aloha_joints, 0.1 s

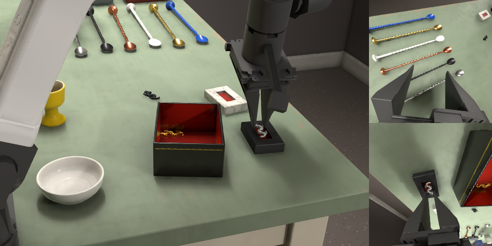R joints 14 31 84 59 78 -65, 462 -204 35, 6 23 -97, -98 18 -2, 14. L joints -40 -13 135 51 52 108, 329 345 105, 47 -41 -78, -59 -81 7, 75. Camera 112 -785 410, 32 81 -50, 94 -35 2
[-0.697, -0.232, 2.358, 0.891, 0.907, 1.880, 1.00, 0.240, 0.537, 1.465, 1.022, 1.355, -1.136, 0.19]

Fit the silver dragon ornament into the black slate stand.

[-0.697, -0.232, 2.358, 0.891, 0.907, 1.880, 1.00, 0.240, 0.547, 1.465, 1.010, 1.354, -1.115, 0.18]
